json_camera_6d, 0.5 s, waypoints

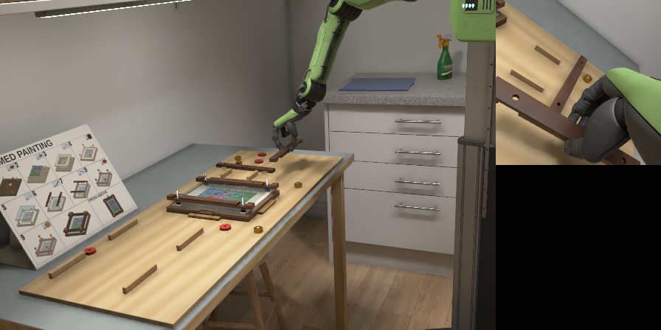R 130 -60 1984, 10 94 32, -87 -8 49, 19, tips 15 28 125, 24 62 126, 7 63 125, -11 44 55. Base. Camera 648, -7 -95 -30
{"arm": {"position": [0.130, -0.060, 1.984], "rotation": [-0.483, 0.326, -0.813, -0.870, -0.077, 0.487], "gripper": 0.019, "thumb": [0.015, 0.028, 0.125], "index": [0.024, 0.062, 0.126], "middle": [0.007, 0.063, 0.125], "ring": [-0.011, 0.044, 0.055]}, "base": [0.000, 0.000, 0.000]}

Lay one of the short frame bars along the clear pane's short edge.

{"arm": {"position": [0.055, -0.032, 1.803], "rotation": [-0.508, 0.289, -0.811, -0.857, -0.263, 0.443], "gripper": 0.005, "thumb": [0.017, 0.045, 0.121], "index": [0.023, 0.054, 0.123], "middle": [0.006, 0.056, 0.123], "ring": [-0.011, 0.044, 0.055]}, "base": [0.000, 0.000, 0.000]}
